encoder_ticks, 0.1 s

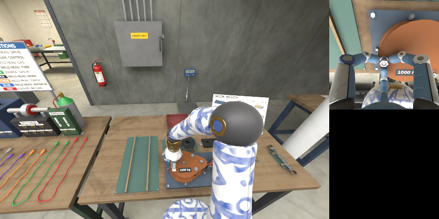R joints 5 21 25 127 -15 34 147, 402 104 70, 1 0 -100, -44 -90 -1, 25, tips 0 -20 132, 18 10 132, -18 10 133. Torso joints 578. Base. Camera 27 151 745, 80 0 -60, -1 -100 0
2106,2288,2329,3493,1874,2437,3718,25,0,-20,132,18,10,132,-18,10,133,578,0,0,2048

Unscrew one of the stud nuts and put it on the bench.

2067,2283,2286,3493,1901,2434,3888,25,0,-20,132,17,11,132,-18,10,133,577,0,0,2048
